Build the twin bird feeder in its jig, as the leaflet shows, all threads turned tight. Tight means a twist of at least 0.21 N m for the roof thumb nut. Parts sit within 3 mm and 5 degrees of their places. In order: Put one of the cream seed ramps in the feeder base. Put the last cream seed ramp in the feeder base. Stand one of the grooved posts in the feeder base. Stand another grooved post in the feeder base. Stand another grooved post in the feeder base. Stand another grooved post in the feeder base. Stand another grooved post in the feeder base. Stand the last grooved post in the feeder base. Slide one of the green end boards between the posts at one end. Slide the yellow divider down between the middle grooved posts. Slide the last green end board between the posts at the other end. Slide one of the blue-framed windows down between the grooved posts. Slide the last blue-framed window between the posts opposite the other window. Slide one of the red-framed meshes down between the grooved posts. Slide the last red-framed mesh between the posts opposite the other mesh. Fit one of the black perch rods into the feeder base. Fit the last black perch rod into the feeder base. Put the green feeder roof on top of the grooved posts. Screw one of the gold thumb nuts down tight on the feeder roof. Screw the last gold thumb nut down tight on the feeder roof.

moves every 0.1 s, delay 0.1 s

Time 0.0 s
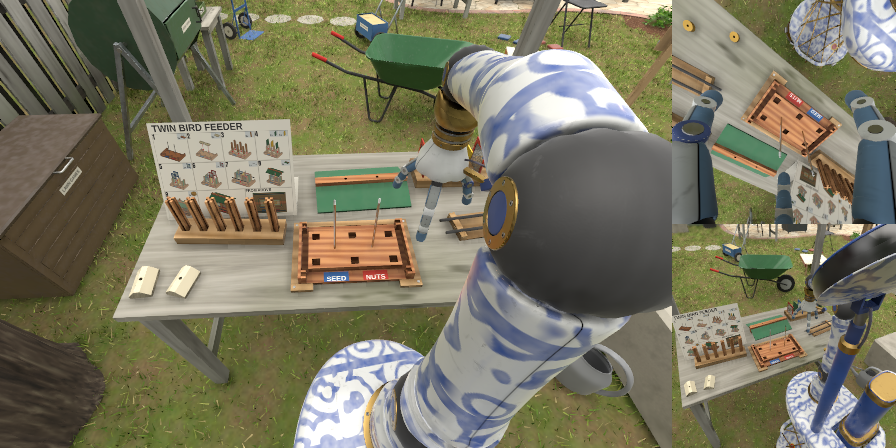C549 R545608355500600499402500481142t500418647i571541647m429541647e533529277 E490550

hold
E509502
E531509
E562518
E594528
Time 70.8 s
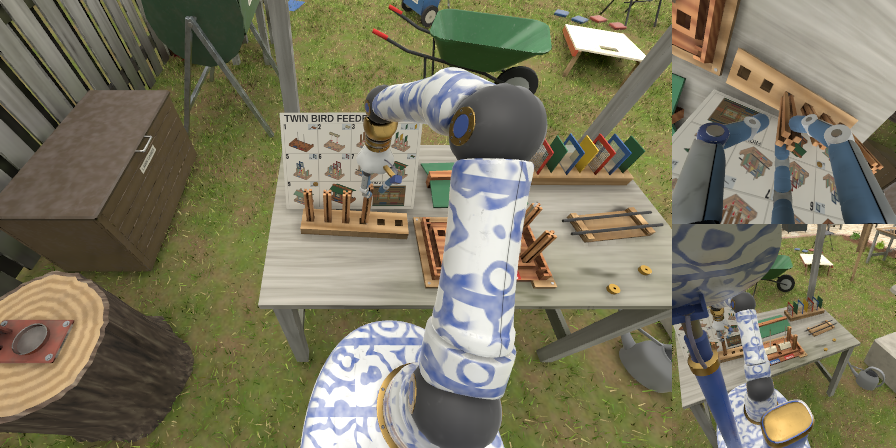C554 R524649391500600500400500505026t500472647i516506647m483507647e545551321 E500554

R536463486
R544464482
R549464480
R550464480
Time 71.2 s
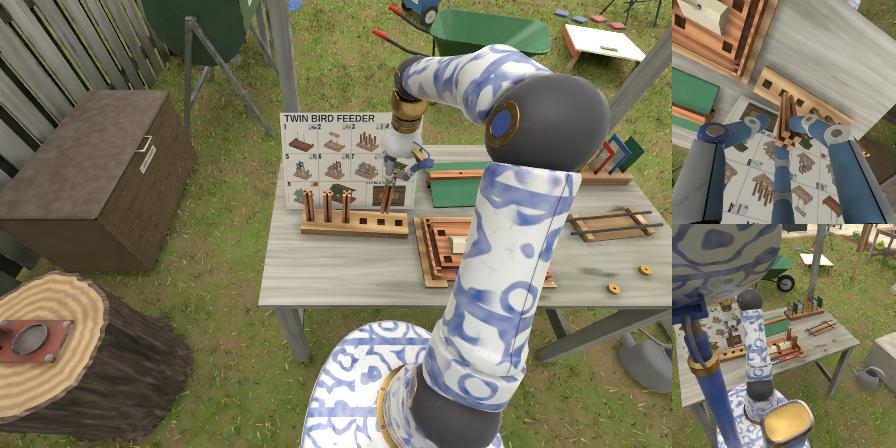C554 R538633385500600501400500504026t500472647i516506647m483507647e549542309 E500554

R550464480499499499500
R550464480
R550464480
R551464480499499499500
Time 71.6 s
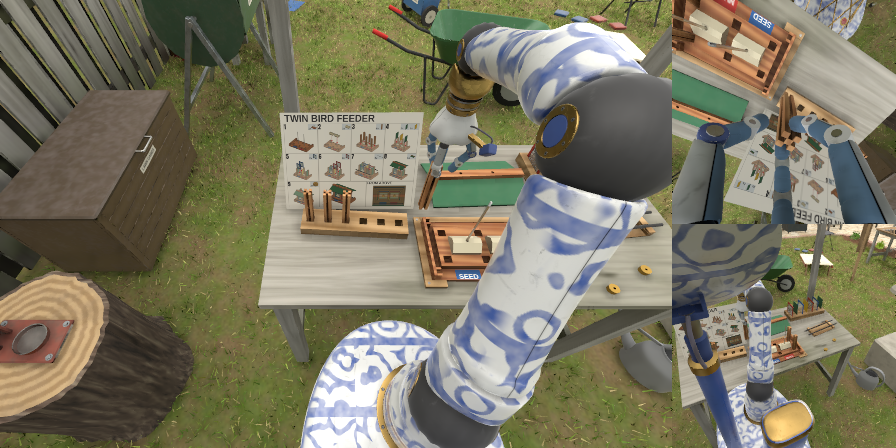C554 R561616376501600500400501503026t500472647i516506647m483507647e553536297 E500554

R551464480
R550465480
R552469479500500499500
R554478478
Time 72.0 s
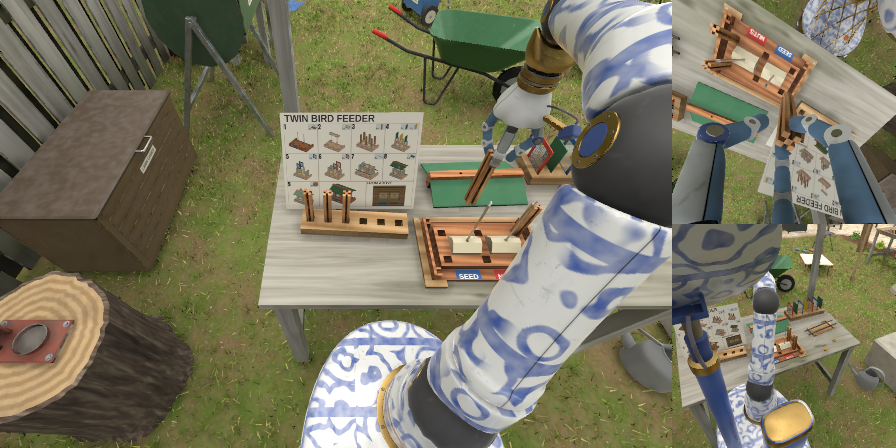C554 R583600368501600500400501502026t500472647i516506647m483507647e557534290 E500554

R550503480499499499500
R542529484
R527549490
R512559495500500499500
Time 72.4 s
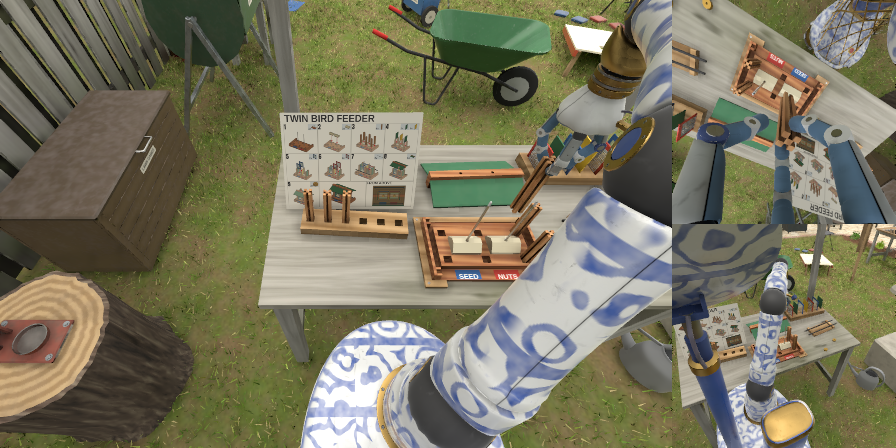C554 R605601359502600500400502501026t500472647i516506647m483507647e563536289 E500554

R503564499
R500564500
R499560500e514510510
R499553500e515511510
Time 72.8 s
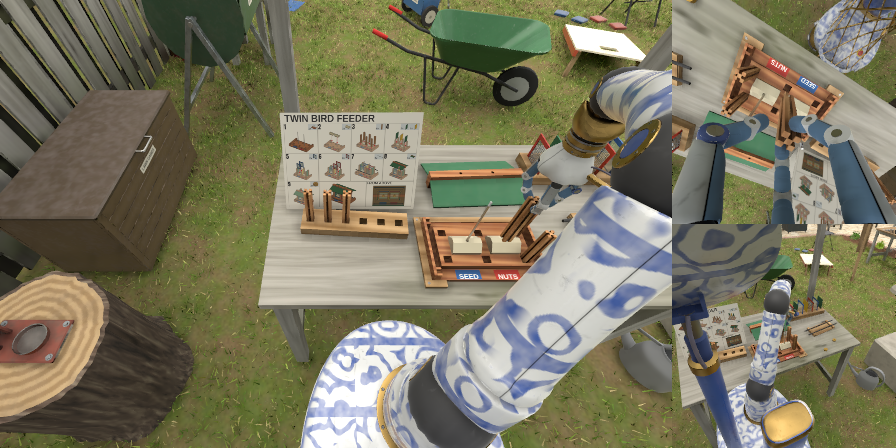C554 R608629358502600499400502501026t500472647i516506647m483507647e568539292 E500554

R499540501
R499528500
R499518500
R500512500
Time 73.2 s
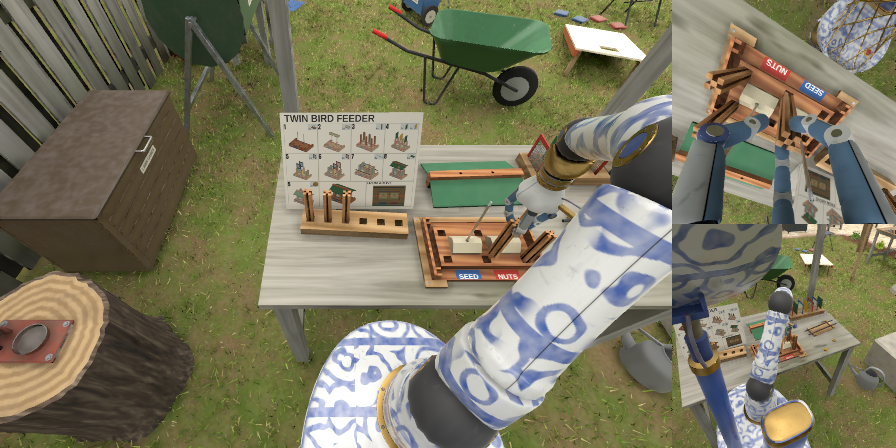C554 R608648358502600499400502501026t500472647i516506647m483507647e573543297 E500554

R500506500
hold
hold
hold
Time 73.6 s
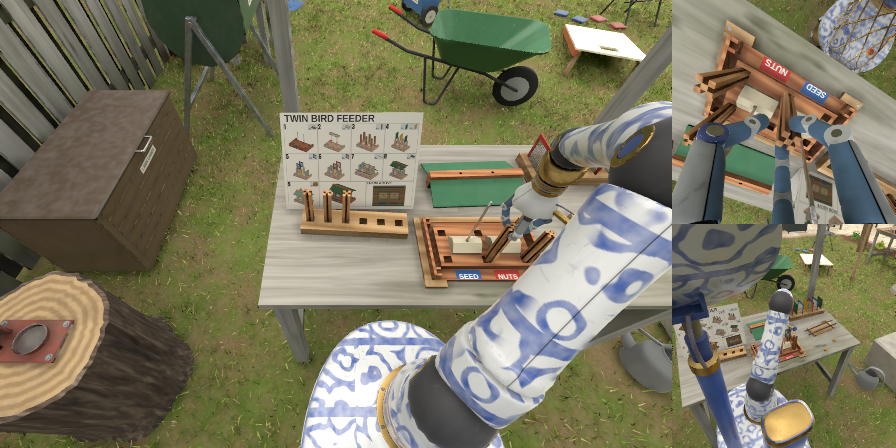C554 R608651358502600500400502502026t500472647i516506647m483507647e574544298 E500554

R500500500
hold
hold
R500501500
R500502500501500501500
